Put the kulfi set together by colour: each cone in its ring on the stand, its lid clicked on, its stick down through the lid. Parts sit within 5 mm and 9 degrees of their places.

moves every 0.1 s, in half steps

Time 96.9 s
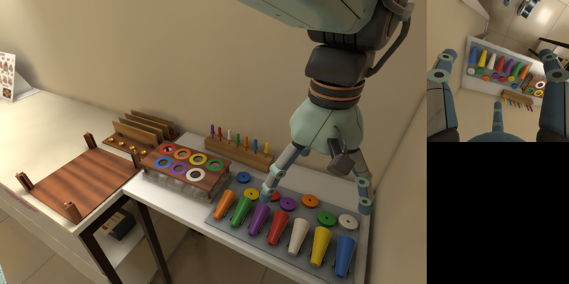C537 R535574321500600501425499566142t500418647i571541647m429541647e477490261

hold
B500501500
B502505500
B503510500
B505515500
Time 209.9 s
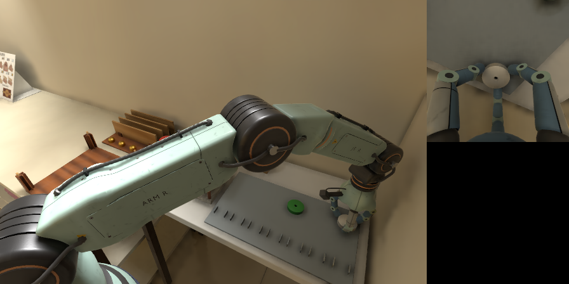C537 R588655359500600500549500587048t500466647i524514647m471516647e513557333

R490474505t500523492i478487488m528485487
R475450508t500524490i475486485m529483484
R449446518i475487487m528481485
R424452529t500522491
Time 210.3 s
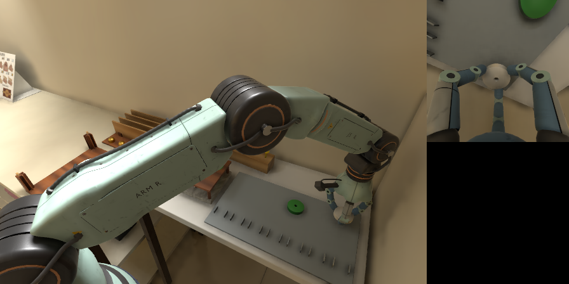C537 R582647361500600500549500587043t500469646i523512646m473518647e509546334

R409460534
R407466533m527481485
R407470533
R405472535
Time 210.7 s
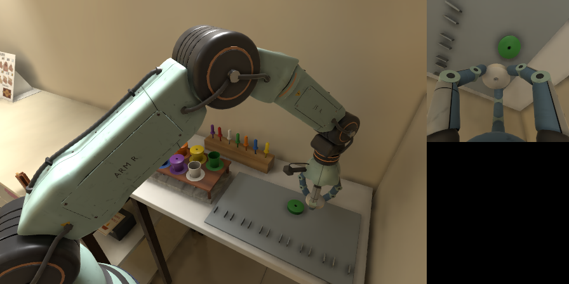C537 R562639369501600500549500587043t500469646i523512646m473517647e497528338

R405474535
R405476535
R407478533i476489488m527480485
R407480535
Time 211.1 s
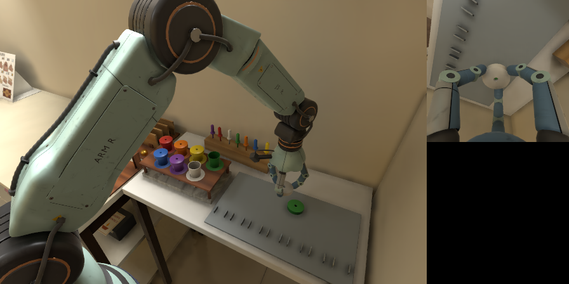C537 R541634376501600500549500587043t500469646i523513646m473517647e484517340

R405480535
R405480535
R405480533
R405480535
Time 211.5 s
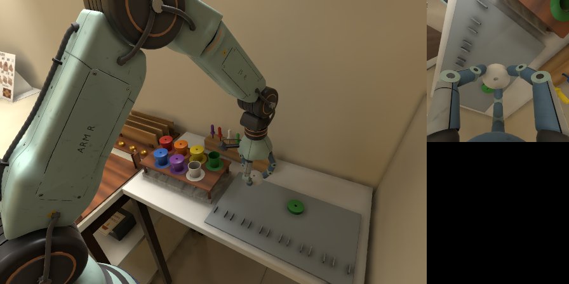C537 R523630383501600500549500587043t500469646i523513646m473517647e472509341

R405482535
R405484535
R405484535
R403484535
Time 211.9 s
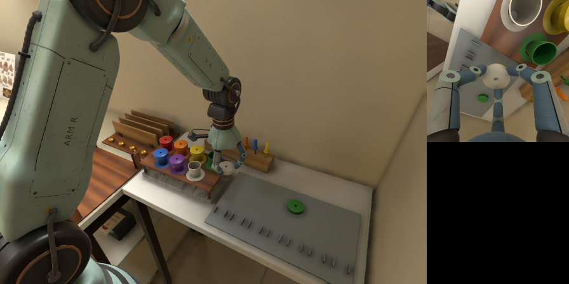C537 R499626392501600500549500587043t500469646i523513646m473517647e461503341

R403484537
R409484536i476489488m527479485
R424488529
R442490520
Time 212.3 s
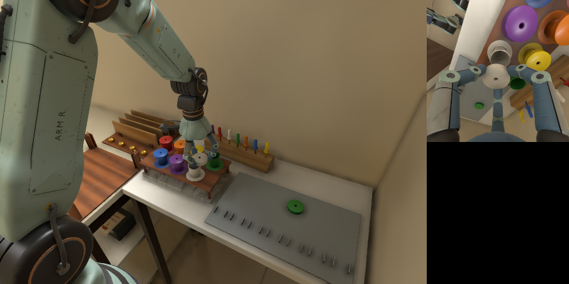C537 R479622399501600500549500587043t500469646i522513646m472516647e453501342

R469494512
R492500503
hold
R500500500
